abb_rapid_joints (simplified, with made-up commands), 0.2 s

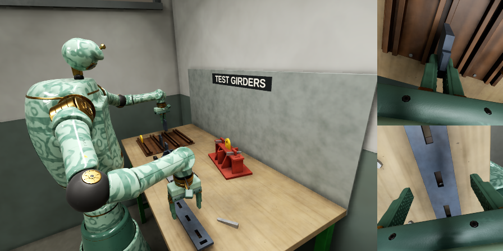R joints 26 68 -40 111 -145 99 85, 365 -385 916, 0 0 -100, -99 -15 0, 90. L joints 42 64 -35 84 106 -114 -28, 449 502 986, 1 1 -100, -96 -27 -1, 10. Torso joints 409. Base. Camera 238 -953 1440, 26 91 -32, 95 -30 -8
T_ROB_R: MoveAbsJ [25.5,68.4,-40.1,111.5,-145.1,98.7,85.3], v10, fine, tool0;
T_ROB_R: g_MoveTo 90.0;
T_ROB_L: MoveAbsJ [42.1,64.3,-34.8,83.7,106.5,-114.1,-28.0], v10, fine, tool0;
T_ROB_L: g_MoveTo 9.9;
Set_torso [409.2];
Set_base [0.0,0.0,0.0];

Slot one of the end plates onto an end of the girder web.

T_ROB_R: MoveAbsJ [25.5,68.4,-40.0,111.5,-145.1,98.7,85.3], v10, fine, tool0;
T_ROB_L: MoveAbsJ [43.7,66.6,-37.8,93.2,110.9,-116.2,-8.7], v300, fine, tool0;
T_ROB_L: g_MoveTo 0.0;
Set_base [-0.1,0.1,0.0];
